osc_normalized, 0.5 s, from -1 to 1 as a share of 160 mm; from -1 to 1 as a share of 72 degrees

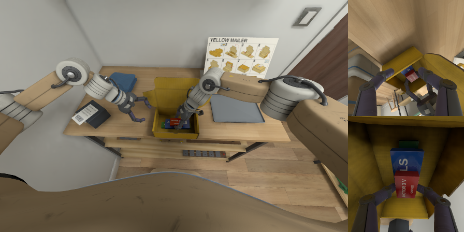R 401 21 51, -2 37 -93, -100 -4 0, 40, tips 0 -28 146, 0 28 146. L 401 175 119, 17 -47 -87, 87 -34 36, 53, tips 0 35 146, 0 -34 147. Base. Head 5 57. Camera 89 8 601, 53 4 -84, 8 -100 0

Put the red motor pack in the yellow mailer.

[0.001, -0.066, -0.025, 0.059, -0.003, -0.010, 0.35, 0.000, -0.064, 0.014, 0.000, 0.093, 0.022, -0.004, 0.035, 0.190, -0.046, 0.339, 0.311, 0.16, 0.000, 0.000, 0.000, 0.000, 0.000, 0.000, 0.000, 0.000, 0.000, 0.000, 0.000]
